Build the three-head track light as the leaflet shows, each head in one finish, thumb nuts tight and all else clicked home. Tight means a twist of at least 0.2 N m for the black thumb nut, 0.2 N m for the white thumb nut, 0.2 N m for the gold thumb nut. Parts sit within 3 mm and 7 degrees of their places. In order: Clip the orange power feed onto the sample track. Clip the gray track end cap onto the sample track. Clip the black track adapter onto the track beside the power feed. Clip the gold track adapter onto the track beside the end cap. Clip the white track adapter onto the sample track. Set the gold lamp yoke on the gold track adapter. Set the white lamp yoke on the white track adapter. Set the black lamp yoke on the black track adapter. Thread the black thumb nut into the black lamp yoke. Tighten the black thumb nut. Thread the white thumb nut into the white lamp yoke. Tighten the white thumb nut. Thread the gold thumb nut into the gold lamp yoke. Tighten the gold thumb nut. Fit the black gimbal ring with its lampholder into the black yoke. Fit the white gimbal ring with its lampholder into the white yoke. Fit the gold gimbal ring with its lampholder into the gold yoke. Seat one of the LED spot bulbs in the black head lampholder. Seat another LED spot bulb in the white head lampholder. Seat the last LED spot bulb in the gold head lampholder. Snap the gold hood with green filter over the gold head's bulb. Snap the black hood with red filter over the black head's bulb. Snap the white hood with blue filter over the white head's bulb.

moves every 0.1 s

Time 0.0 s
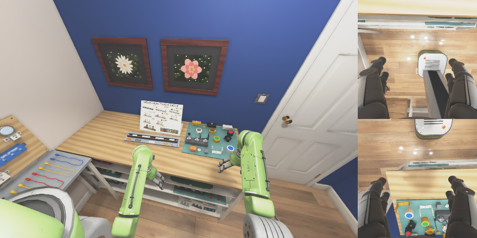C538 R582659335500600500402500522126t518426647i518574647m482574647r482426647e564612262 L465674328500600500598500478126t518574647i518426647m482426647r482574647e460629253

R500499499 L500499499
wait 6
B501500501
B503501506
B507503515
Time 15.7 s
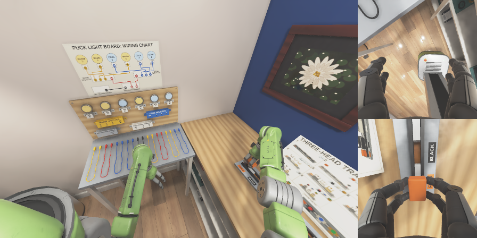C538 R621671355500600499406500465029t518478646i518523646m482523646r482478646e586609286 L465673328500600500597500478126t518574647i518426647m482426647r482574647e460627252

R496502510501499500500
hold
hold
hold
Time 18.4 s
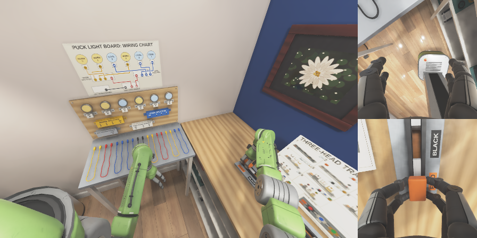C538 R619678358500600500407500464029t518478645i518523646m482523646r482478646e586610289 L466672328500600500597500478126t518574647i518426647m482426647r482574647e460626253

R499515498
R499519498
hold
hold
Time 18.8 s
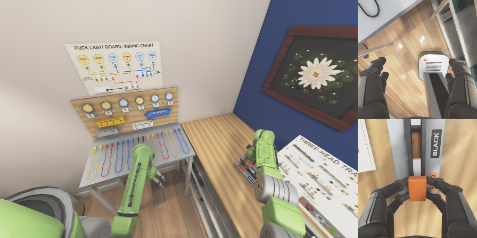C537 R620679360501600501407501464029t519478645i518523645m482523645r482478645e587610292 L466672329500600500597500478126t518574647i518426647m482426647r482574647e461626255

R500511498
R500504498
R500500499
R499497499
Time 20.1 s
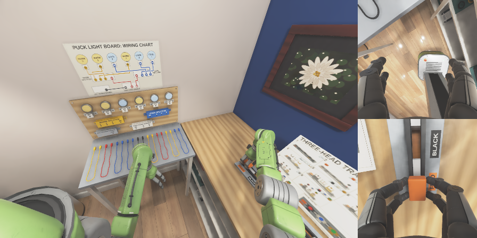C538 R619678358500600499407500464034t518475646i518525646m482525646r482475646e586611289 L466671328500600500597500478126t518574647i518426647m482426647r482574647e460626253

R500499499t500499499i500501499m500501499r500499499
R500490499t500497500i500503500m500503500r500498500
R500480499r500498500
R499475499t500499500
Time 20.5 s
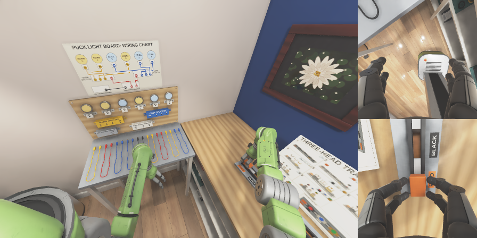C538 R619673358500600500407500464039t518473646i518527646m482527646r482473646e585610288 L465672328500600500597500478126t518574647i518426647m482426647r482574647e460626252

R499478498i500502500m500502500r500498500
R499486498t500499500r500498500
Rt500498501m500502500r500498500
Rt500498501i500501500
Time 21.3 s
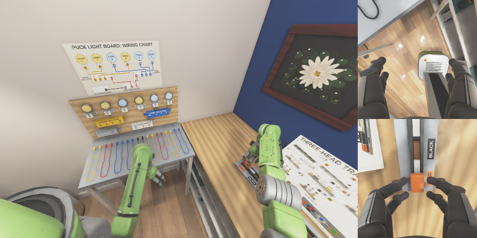C538 R620668355500600499407500463037t518474646i518527646m482527646r482473646e585608287 L465672328500600500597500477126t518574647i518426647m482426647r482574647e460626252

R508492469500497500500t500504500i500496500m500496500r500504500e499506478 Le500502501
R511495460500497500500t500504500i500496500m500496500r500504500
R512498452500497500500t500502500
R514498448499496500500t500511497i500484495m500484495r500516495
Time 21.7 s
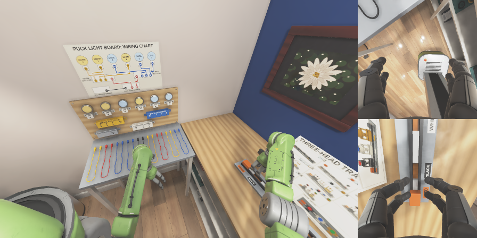C538 R624667339501600501409501459028t518478646i518522646m482522646r482478646e584614275 L465673328500600500597500478126t518574647i518426647m482426647r482574647e460628253

R515499446499495500500t500501500i500498500m500499500r500501500
R514499446499495500500t500508498i500489497m500489497r500511497
R514499445499495500500t500495502i500507503m500506503r500493503
R514499445499495500500i500506502
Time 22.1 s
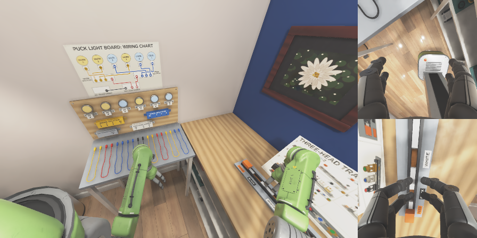C538 R631667316501600501412501452019t518482646i518517645m482517645r482483645e582619260 L465673328500600500597500478126t518574647i518426647m482426647r482574647e460628253

R515499445499494500500
R515499446499494500500
R515499446499494501500
R514499445499494501500
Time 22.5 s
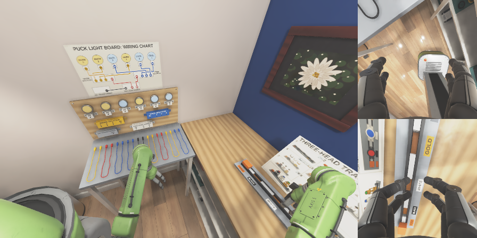C538 R637667294500600501416501445027t518478647i518521646m482521647r482478647e578620248 L465673328500600500597500478126t518574647i518426647m482426647r482574647e460628253

R514499445499494500500
R514499445499494500500
R515498445499494500500e496502483
R515498446499494500500e498504486
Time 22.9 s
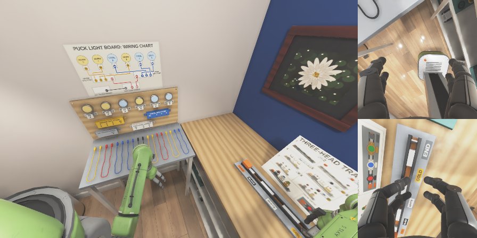C538 R643666272500600501421501438027t518478647i518521647m482521647r482478647e576619239 L465673329500600500597500478126t518574647i518426647m482426647r482574647e460627254

R515499446499493500500
R514499445499493500500
R514499445499494500500e502500489
R514499445499494500500e505501489 Le500498499
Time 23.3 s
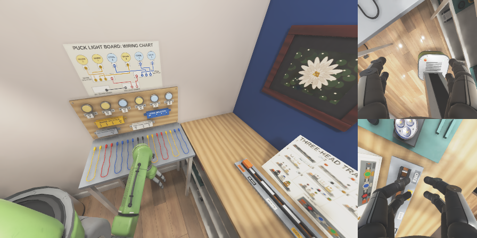C538 R649665249500600501428501431027t518478647i518521647m482521647r482478647e576619234 L465672329500600500597500478126t518574647i518426647m482426647r482574647e460627254

R515498446499494499500
R515498446499495499500
R514499446499495500500
R514499446499495500500
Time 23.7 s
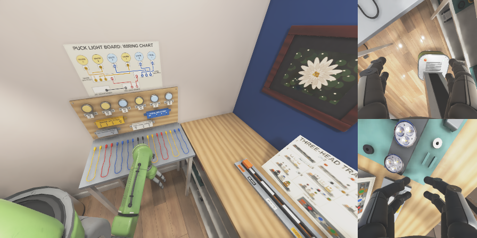C538 R656665227500600501433500425027t518478647i518521647m482521647r482478647e580618229 L465672329500600500597500478126t518574647i518426647m482426647r482574647e460627254

R514498446499495500500
R514498446499495500500
R514498447499495499500
R513499450499496499500
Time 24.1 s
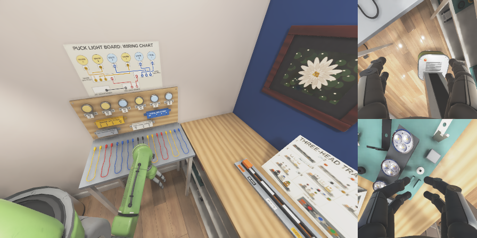C538 R662665205500600501439500421027t518478647i518521647m482521647r482478647e587615223 L465672329500600500597500478126t518574647i518426647m482426647r482574647e460627254

R511500456499497499500
R509500463500497499500 L499500500
R507501472
R505502480499499500500
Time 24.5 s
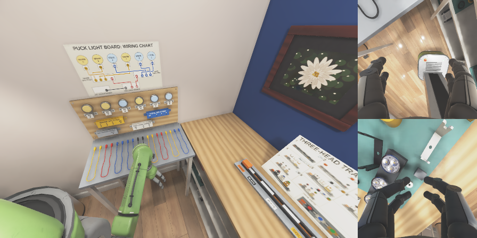C538 R666665191500600501442501419027t518478647i518521647m482521647r482478647e593613216 L465672329500600500597500478126t518574647i518426647m482426647r482574647e460627254

R502502490
hold
hold
hold
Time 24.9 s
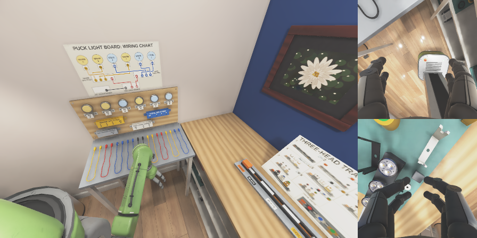C538 R666666189500600500442500419027t518478647i518521647m482521647r482478647e594613215 L465672329500600500597500478126t518574647i518426647m482426647r482574647e460627254

hold
hold
R500499500
hold
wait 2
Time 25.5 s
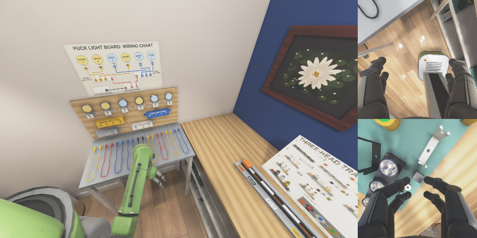C538 R666666189500600500442500419027t518478647i518521647m482521647r482478647e595613215 L465672329500600500597500478126t518574647i518426647m482426647r482574647e460627254

R498505500500499499500
R497512499
R497522498
R499528499
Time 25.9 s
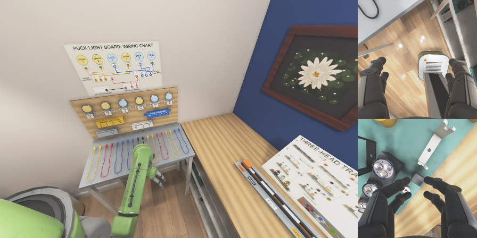C538 R666673189500600500443500418027t518478647i518521647m482521647r482478647e594616215 L465672329500600500597500478126t518574647i518426647m482426647r482574647e460627254

R499529500
R499525500
R499517500
R499509499
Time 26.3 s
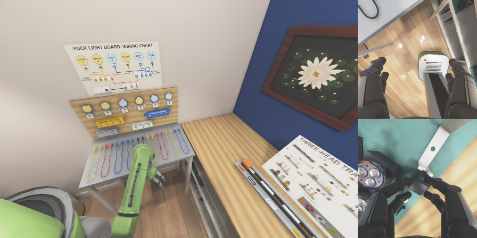C538 R666682189500600500443500418027t518478647i518521647m482521647r482478647e593620215 L465672329500600500597500478126t518574647i518426647m482426647r482574647e460627254

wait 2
R499499500
hold
Rt500503500i500497500m500497500r500503500
Rt500505500i500495500m500494500r500505500
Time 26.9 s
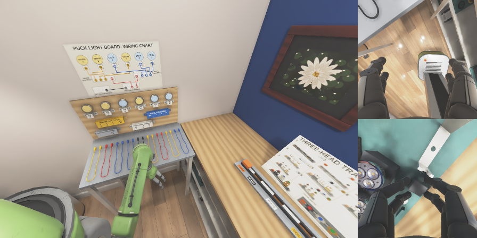C538 R666683189500600500443500418026t518479647i518521647m482521647r482479647e593621215 L465672329500600500597500478126t518574647i518426647m482426647r482574647e460627254

Rt500505500r500506500
Rt500505500i500495500m500494500r500506500
Rt500505500i500495500m500499500r500506500
Rt500500499i500495500m500500499r500506500
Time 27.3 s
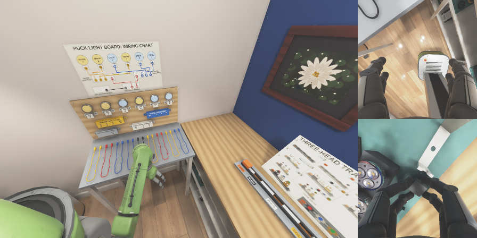C538 R666683189500600500443500418015t519484647i518515647m482517648r482486647e593621215 L465672329500600500597500478126t518574647i518426647m482426647r482574647e460627254

Ri500495500r500506500
Ri500495500r500506500
Rt500507498i500492497m500489497r500508496
Rt500519492i500476487m500473488r500524486
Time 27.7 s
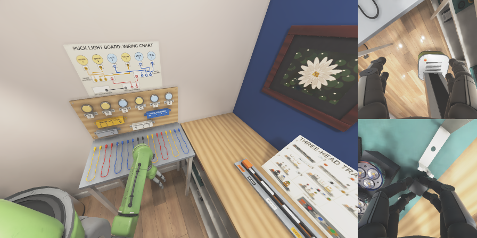C538 R666683189500600500443500418011t519484646i518511647m482518647r482490647e593621215 L465672329500600500597500478126t518574647i518426647m482426647r482574647e460627254

Rt500528486i500463475m500460477r500537474
Rt500529483i500461472m500458473r500539471
Rt499528484m500460474r500538472
hold
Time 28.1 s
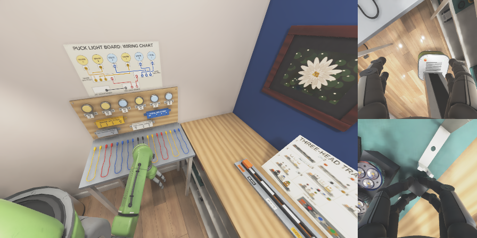C538 R666683189500600500443500418006t520487645i518509646m482515646r482492646e593621215 L465672329500600500597500478126t518574647i518426647m482426647r482574647e460627254

R499499500
Rm500460474
hold
R499498500
R499489500
R499478500
R499467500
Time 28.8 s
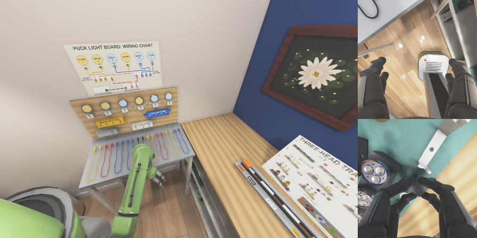C538 R666677189501600500443500418006t520487645i518509646m482515646r482492646e593619215 L465672329500600500597501478126t518574647i518426647m482426647r482574647e460627254

R498460501
R497462507
R495470515
R491484529500499501500
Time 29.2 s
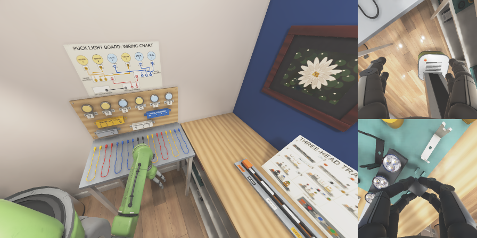C538 R665663193501600500443501418006t520487645i518509646m482514646r482492646e592613217 L465672329500600500597501478126t518574647i518426647m482426647r482574647e460627254

R487494542
R484500551i501462473r501538473
R482502553500499501500
R481503553e480510517
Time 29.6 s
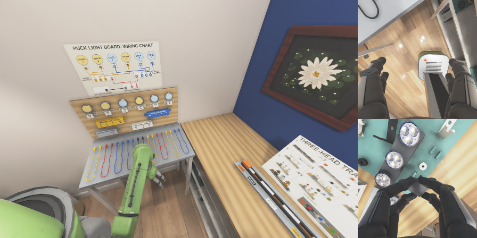C538 R658663214501600499444499417006t520487645i518509646m482514646r482492646e584615224 L465672329499600500597501478126t518574647i518426647m482426647r482574647e460627254

R480503552501499500500
R480503552501499500500
R479503552501499501500
R479504552501499501500
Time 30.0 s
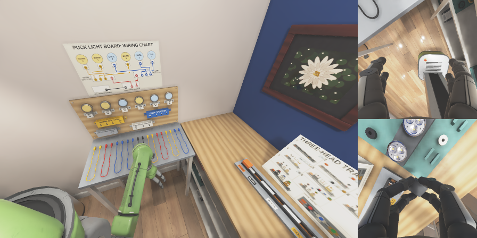C538 R650663236501600499445500416006t520487645i518509646m482514646r482492646e576618230 L465671329499600500597501478126t518574647i518426647m482426647r482574647e460626254

R479504553501499501500i501462473m501460473r501537474
R479503553501499501500
R479503552501498501500
R480503551
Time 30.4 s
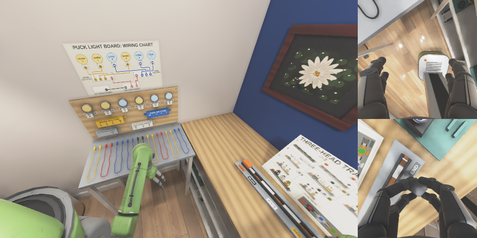C538 R642665258500600499447499415006t520487645i518509646m482514646r482492646e571620234 L466671329500600500597500478126t518574647i518426647m482426647r482574647e460626254

R480503552
R481503553501499500500
R481503552
R481503552501499500500
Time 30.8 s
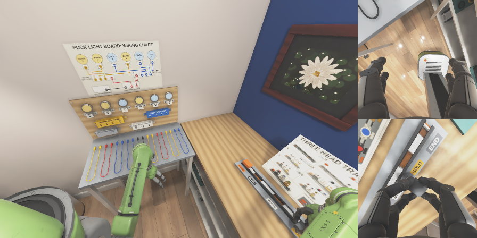C538 R634666281500600499448499415006t520487645i518509646m482514646r482492646e572622239 L466671329500600500597500478126t518574647i518426647m482426647r482574647e460626254

R481503552501499501500i501462473m501460473r501537474
R480502552501499501500i501462473m501460473r501537474
R480502552501499500500i501462473m501460473r501537474
R480502551501499500500i501463473m501460473r501537474e505498523
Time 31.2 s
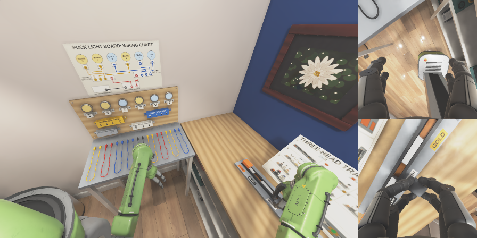C538 R626668303499600498449498414006t520487645i518509646m482514646r482492646e575623248 L465671329500600500597500478126t518574647i518426647m482426647r482574647e460626254

R480502548t498528483i501463473m501460473r501537474
R481502542i501463473m501460473r501537474
R483502534502499500500i501463474m501460473r502537475
R487501526i502463474m502460473r502537475
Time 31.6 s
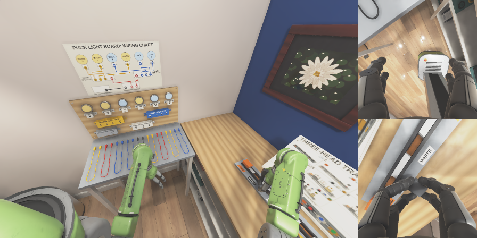C538 R618669319499600499450499413006t519487645i518509645m482514646r482492646e576622257 L465672328500600500597500478126t518574647i518426647m482426647r482574647e460626253

R491500518i502463474m502460473r502537475
R495499509i502463474m502460473r502537475
Ri502463474m502460473r502537475
Ri502463474m502460473r502537475
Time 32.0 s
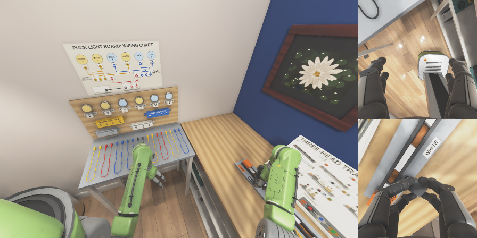C538 R616669323499600500450499413006t519487645i518509645m482514646r482492646e576622260 L465672328500600500597500478126t518574647i518426647m482426647r482574647e460626253

R500499499i502463474m502460473r502537475
Ri502463474m502460473r502537475
Ri502463473m502459472r502537475
Ri502463473m502459472r502537475
Ri502463473m502459472r502537475
Ri502463473m502460472r502537475
Ri502463473m502459472r502536475
Ri502463473m502459472r502536475
Ri502463474m502459473r502536476
Ri502463474m502459473r502536476
Ri502463473m502459472r502536475
Ri502463473m502459472r502536475
Rt498528483i502463474m502459472r502536476
Ri502463474m502459472r502536476
Ri502463474m502459472r502536476 B497497500
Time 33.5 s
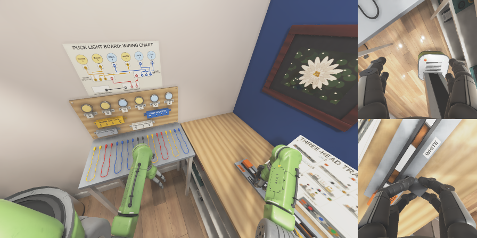C538 R617669323499600500450500413006t519487645i518509645m482514646r482492646e576623260 L465672328500600500597500478126t518574647i518426647m482426647r482574647e460626253

Ri502463474m502459472r502536476 B490490500
Ri502463474m502459472r502536476 B481482500
Ri502463474m502459472r502536476 B473474501
Ri502463474m502459472r502536476 B466466501
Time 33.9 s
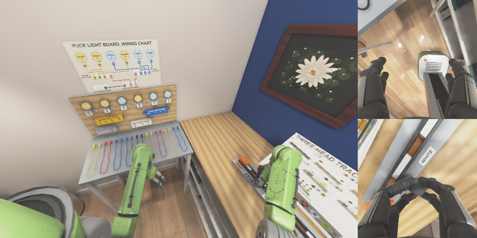C538 R617669322499600500450499413006t519487645i518509645m482514646r482492646e577622257 L466672327500600500597500478126t518574647i518426647m482426647r482574647e461626250

Ri502463474m502459472r502536476 B460460501
R502500498i502463474m502459472r502536476 B455456500
Ri502463474m502459472r502536476 B453454501
Ri502463474m502459472r502536476 B452453501
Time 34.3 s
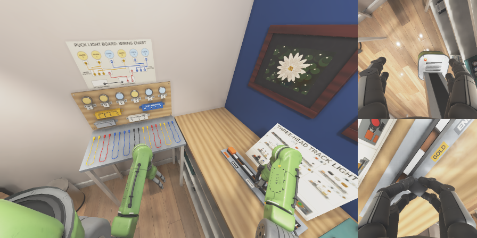C538 R617669323499600500450500413006t519487645i518509645m482514646r482492646e576623260 L465672328500600500597500478126t518574647i518426647m482426647r482574647e460626253

Ri502463474m502459472r502536476 B452453501
Ri502463474m502459472r502536476 B454455501
Ri502463474m502459472r502536476 B458459501
Ri502463474m502459472r503536476 B462463500
